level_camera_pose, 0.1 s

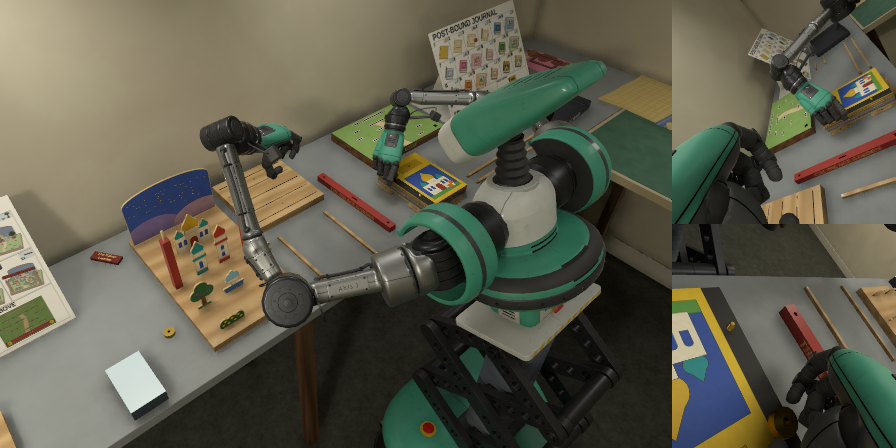R 153 960 1208, 0 100 0, -29 0 -96, 20, tips 17 23 106, 17 71 108, 6 43 74, -10 40 65, -21 39 60. L -112 730 968, 15 96 21, -56 26 -79, 17, tips 17 -24 106, 17 -69 108, 7 -43 74, -10 -40 66, -21 -39 59. Base. Camera 992, 0 68 73, 100 0 0
R538740552500600500471500404020t500500500i500500500m500500500r500500500l500500500 L472683492515596521444526421017t500500500i500500500m500500500r500500500l500500500 B500500500

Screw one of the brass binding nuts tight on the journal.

R538740552501600500514500401020t499499500l501500500 Lm500500499l500500499
